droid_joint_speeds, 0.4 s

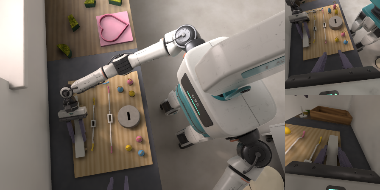R joints 58 14 -30 28 -87 72 -89, 670 -103 881, 23 83 -51, 96 -27 0, 43. L joints 73 31 -51 67 -85 104 -73, 535 151 1026, -17 -49 -86, -94 33 0, 50. Torso joints 394. Base. Camera 394 74 1915, -11 -24 -96, -91 41 0

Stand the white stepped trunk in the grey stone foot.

[-0.02, 0.09, -0.04, 0.29, -0.02, 0.04, 0.22, 0.74, 0.00, 0.00, 0.00, 0.00, 0.00, 0.00, 0.00, 0.61, 0.000, 0.000, 0.000, 0.000]
